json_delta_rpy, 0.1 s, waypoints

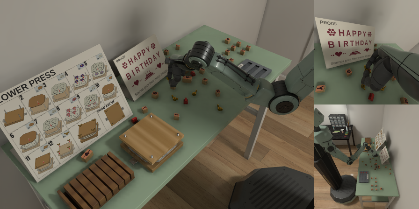R 544 360 79, 17 23 -96, 86 -50 3, 2, tips 22 40 128, 24 68 131, 8 54 76, -14 51 67. Base. Camera -182 921 823, 60 -41 -69, -57 -82 -1

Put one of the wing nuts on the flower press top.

{"arm": {"position": {"x": -58.0, "y": 82.1, "z": 7.3}, "rotation": {"roll": 0.6, "pitch": -0.4, "yaw": 6.4}, "grip": 0.00, "thumb": {"thumb_x": 1.3, "thumb_y": 6.5, "thumb_z": -3.0}, "index": {"index_x": 1.0, "index_y": -6.5, "index_z": -3.5}, "middle": {"middle_x": 0.0, "middle_y": -0.5, "middle_z": 0.8}, "ring": {"ring_x": 0.0, "ring_y": 0.0, "ring_z": -0.1}}, "base": {"forward": 0.0, "left": 0.0, "turn_left": 0.1}}
